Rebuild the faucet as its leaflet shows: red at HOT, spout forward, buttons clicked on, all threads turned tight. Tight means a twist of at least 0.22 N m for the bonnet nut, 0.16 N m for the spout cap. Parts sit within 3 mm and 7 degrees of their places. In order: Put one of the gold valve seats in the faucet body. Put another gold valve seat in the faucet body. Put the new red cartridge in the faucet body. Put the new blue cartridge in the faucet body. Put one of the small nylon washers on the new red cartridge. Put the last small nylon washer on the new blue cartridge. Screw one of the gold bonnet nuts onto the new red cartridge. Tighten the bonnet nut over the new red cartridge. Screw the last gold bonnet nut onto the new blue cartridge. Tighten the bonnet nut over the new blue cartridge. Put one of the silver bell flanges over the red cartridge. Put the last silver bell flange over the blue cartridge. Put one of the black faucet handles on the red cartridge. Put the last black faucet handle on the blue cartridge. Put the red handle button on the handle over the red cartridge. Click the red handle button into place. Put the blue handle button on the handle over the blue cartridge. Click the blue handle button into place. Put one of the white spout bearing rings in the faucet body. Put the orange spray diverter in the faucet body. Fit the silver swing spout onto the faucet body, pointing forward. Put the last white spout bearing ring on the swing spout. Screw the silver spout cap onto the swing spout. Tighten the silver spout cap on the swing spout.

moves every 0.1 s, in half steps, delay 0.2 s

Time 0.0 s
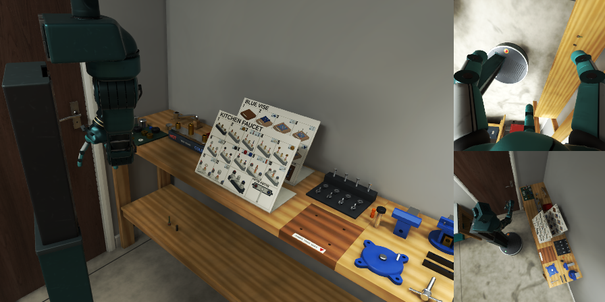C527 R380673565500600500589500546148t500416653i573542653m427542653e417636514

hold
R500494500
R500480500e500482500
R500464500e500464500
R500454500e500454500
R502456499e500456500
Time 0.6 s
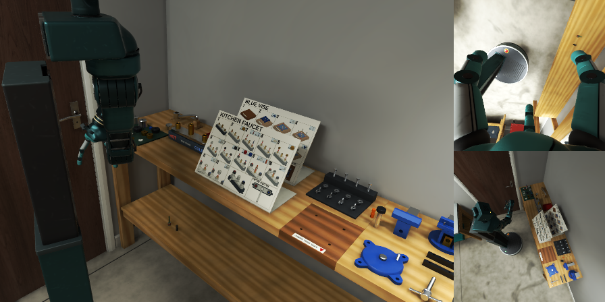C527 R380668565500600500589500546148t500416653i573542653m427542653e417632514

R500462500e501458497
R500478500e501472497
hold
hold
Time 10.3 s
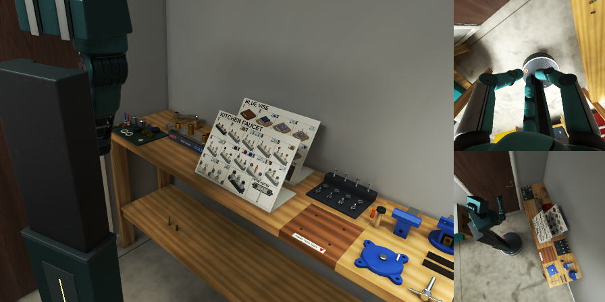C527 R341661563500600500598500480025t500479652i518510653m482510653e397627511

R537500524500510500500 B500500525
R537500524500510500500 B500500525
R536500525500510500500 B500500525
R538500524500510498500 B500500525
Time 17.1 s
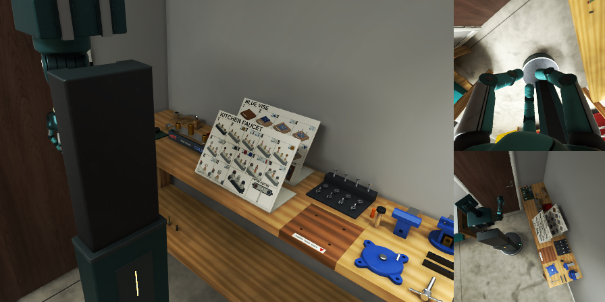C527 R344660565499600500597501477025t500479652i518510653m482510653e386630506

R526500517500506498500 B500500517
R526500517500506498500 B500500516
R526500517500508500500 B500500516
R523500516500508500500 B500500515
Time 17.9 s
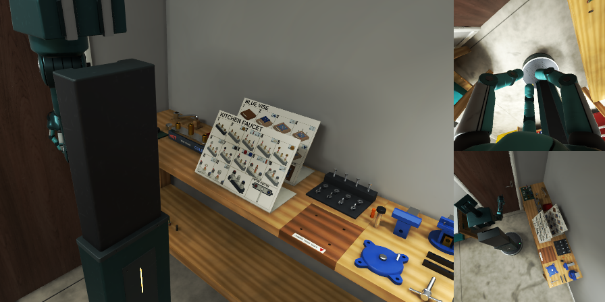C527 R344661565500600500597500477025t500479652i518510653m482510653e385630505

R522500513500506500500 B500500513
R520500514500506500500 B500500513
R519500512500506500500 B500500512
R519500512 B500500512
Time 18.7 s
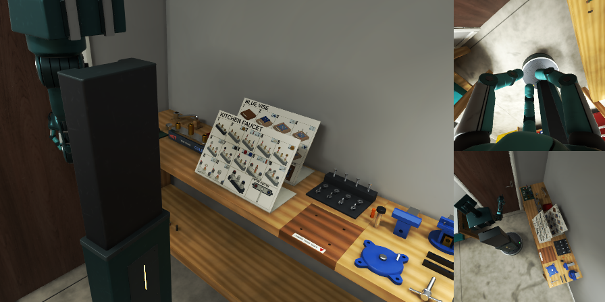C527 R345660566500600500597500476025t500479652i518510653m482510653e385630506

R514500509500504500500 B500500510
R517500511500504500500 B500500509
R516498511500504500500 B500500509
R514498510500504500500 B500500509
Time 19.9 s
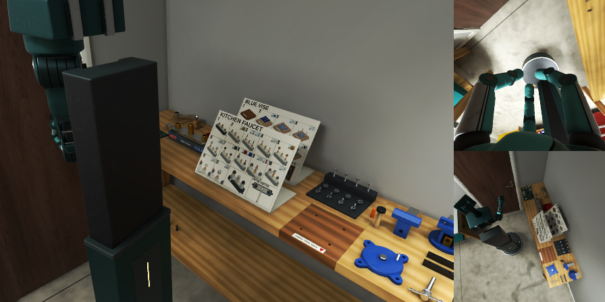C527 R346661566500600500597500475025t500479652i518510653m482510653e385629505

R508500504500502500500 B500500504
R508500504 B500500504
R508500504500502500500 B500500503
R506498504 B500500503
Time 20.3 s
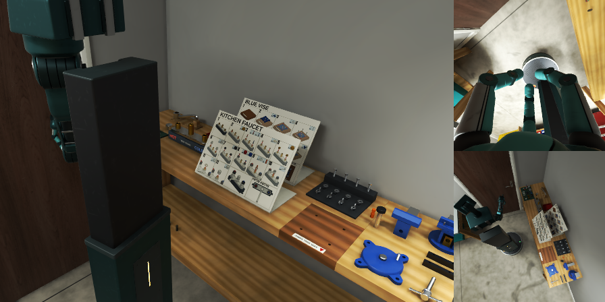C527 R347661566500600500597500475025t500479652i518510653m482510653e385629505

R504500504 B500500503
R502500502500502500500
R504500502 B500500501
R504500502
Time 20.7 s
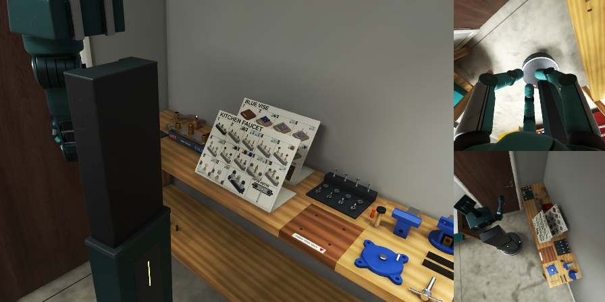C527 R347661567500600500597500475025t500479652i518510653m482510653e385629505

R504500502
hold
R502500500
hold
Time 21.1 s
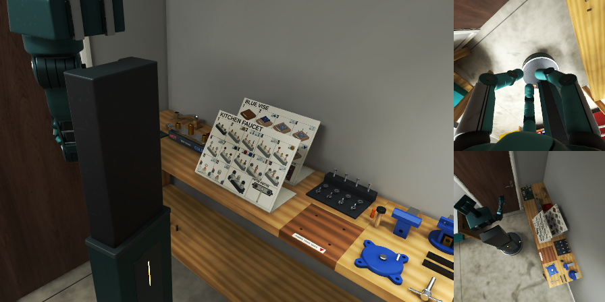C527 R347660567500600500597500475025t500479652i518510653m482510653e385629506

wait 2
B502500498
B508500492
B516500482
B525499472
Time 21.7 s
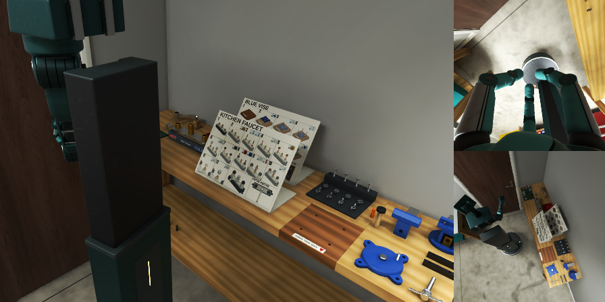C527 R348660567500600500597500474025t500479652i518510653m482510653e384629506

B533499464
R496504506 B541498458
R498502504 B547498451
B553497443
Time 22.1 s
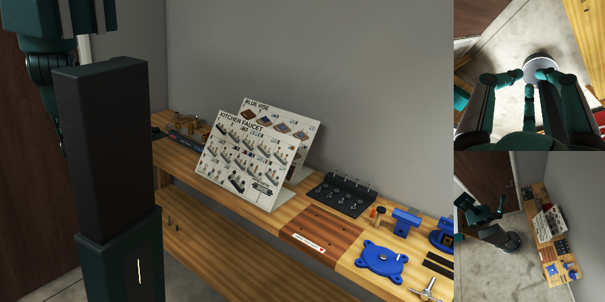C527 R347660578499600500594500466025t500479652i518510653m482510653e378629516

R500500502 B558497438
B564496432
R501502504 B567496429
B570495425
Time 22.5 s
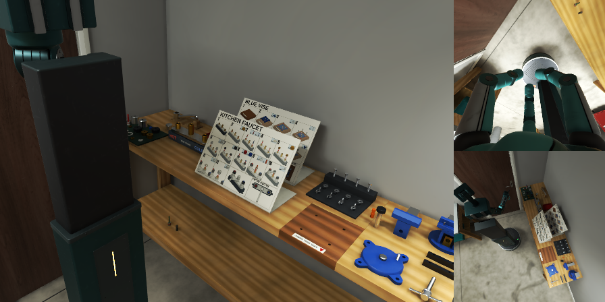C527 R350660601500600500587500450025t500479652i518510653m482510653e368629535

B572495424
B573495423
B572495423
B572494423
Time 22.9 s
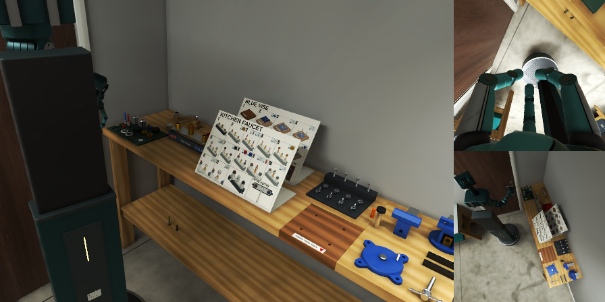C527 R358660630500600500574500432025t500479652i518510653m482510653e362629561

B570495426
B567495431
B563495434
B558496438
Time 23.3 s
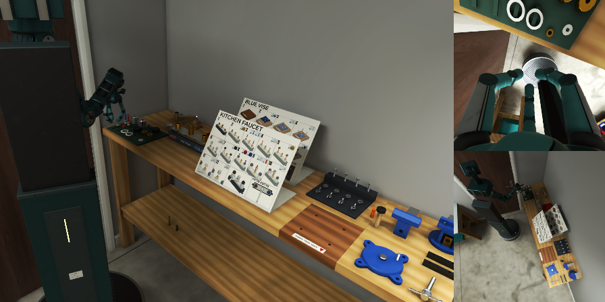C527 R373661655500600500557500418025t500479652i518510653m482510653e361629588

B552496446
B546497453
R500498497 B540498460
B532498468
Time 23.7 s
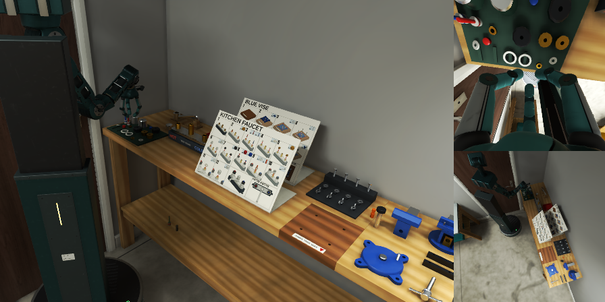C527 R389661673500600500540500409025t500479652i518510653m482510653e365629607

B524498475
B516499485
R498498496 B508499494
R498498496
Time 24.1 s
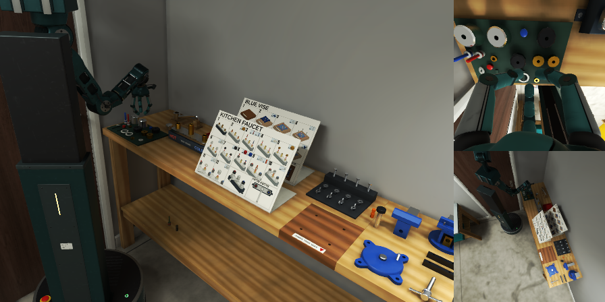C527 R398661682499600500532500405025t500479652i518510653m482510653e368629617

hold
hold
hold
hold
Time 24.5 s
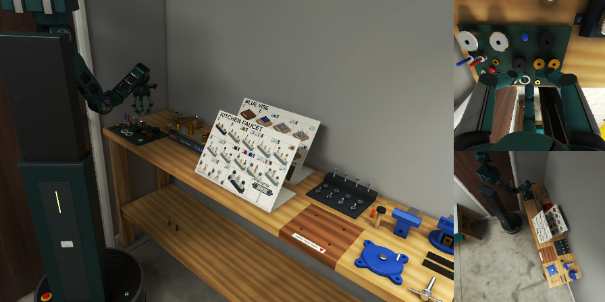C527 R398660682500600500532500405025t500479652i518510653m482510653e367629617

hold
hold
hold
hold
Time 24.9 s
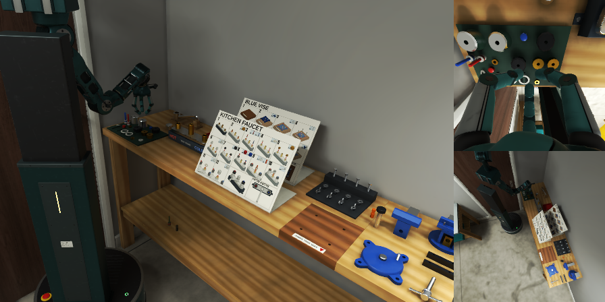C527 R399661682499600500531500405025t500479652i518510653m482510653e367629617

E491501
E471504
E442508
E411512
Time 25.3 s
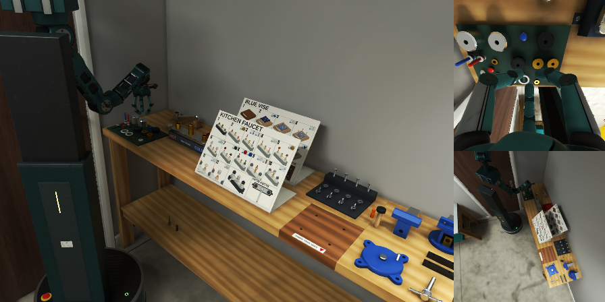C527 R399661682500600500531500405025t500479652i518510653m482510653e368629617

E382515
E359518
E344520
E336521
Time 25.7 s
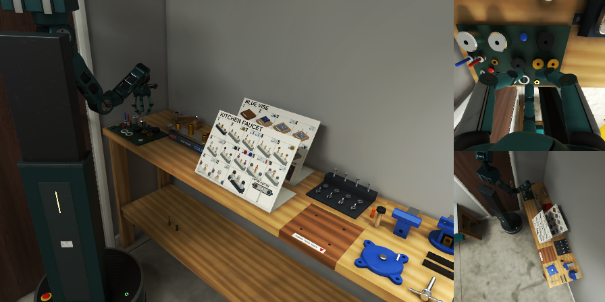C527 R399661682500600500531500405025t500479652i518510653m482510653e367629617

E338521
E348520
E367517
E393514
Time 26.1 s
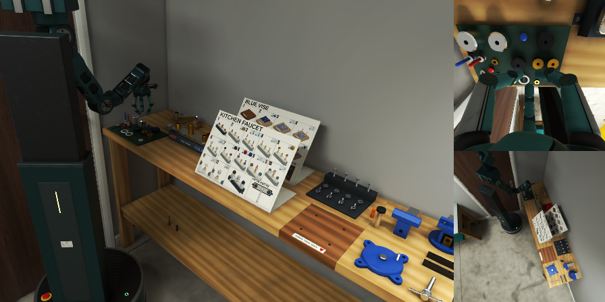C527 R399661682500600500531500405025t500479652i518510653m482510653e367629617

E424510
hold
hold
hold
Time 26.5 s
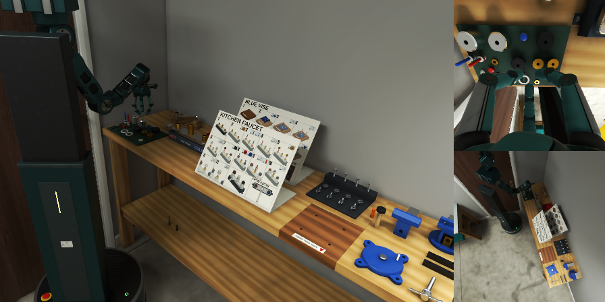C527 R399661682500600500531500405025t500479652i518510653m482510653e367629617

hold
hold
hold
hold
R498494496t500501499i498499499m502499499
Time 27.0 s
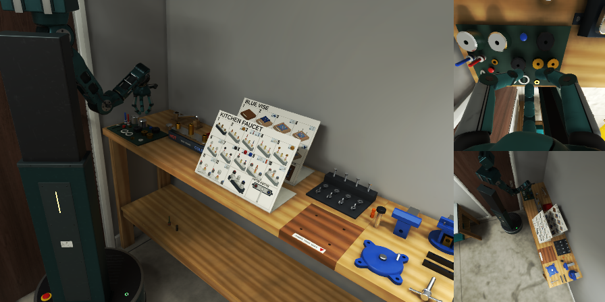C527 R399661682500600500531500405025t500479652i518510653m482510653e367629617

R496490492501502498500t500504498i494497497m506497497
R491502481501514498500t500501500i499500500m501500500
R486520471500526500500t500503499i495497498m505497498
R480532462500534500500t500507497i490494495m510494495
R478538458500536500500t500499501i502501501m498501501
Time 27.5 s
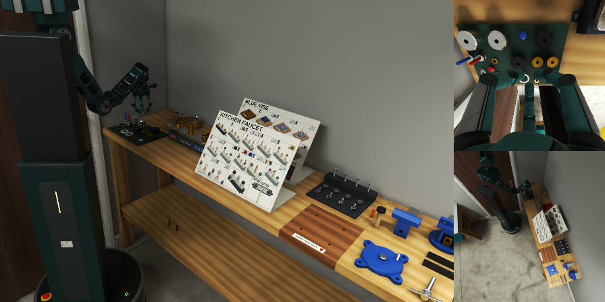C527 R397661679500600501525500403019t500481651i515509651m485509651e364631613

R477542457500536500500
R478544455498536499500
R480546456498536499500
R478546458500536500500
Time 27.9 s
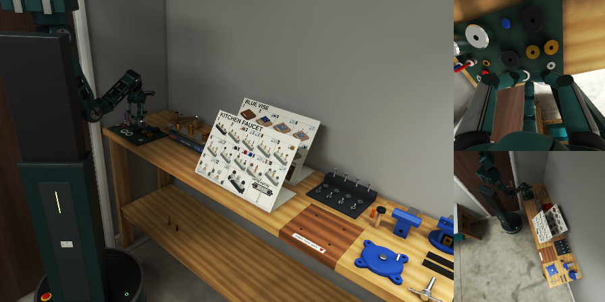C527 R393669671500600501499501400018t500481652i515508652m485508652e355636602

R479544461500536500500
R483542466500532500500
R489538478500520500500
R495532487
